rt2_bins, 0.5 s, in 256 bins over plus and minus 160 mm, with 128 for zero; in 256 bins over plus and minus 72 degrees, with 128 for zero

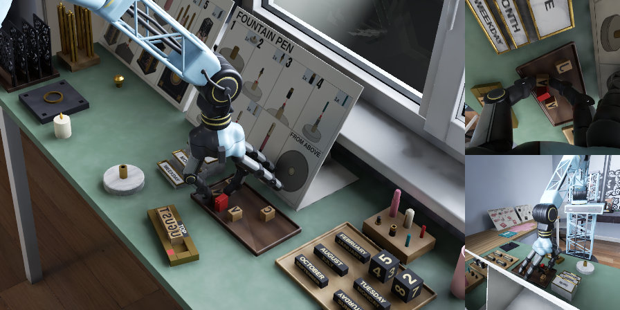R 842 38 37, 4 -2 -100, 90 -44 4, 24, tips 0 -24 176, 30 125 156, 0 23 178, -30 125 156. Camera 65 -954 1113, 50 61 -62, 79 -61 4

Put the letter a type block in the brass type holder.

0 128 128 128 128 128 128 244 128 132 127 128 128 128 128 120 126 128 128 128
